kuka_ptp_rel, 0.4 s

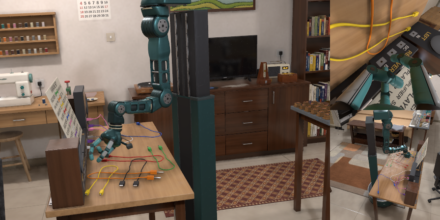R joints -8 -8 105 0 -85 -11, 441 52 65, 75 25 -62, 58 21 79, 35, tips 0 30 106, 21 12 152, -21 12 153. Torso joints 767. Base. Camera 1009 1494 628, -53 -82 -23, -83 55 -5

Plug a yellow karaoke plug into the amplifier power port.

PTP_REL {A1 -10.97, A2 12.72, A3 -16.07, A4 -1.42, A5 -1.94, A6 10.17}
GRIP(34.5)
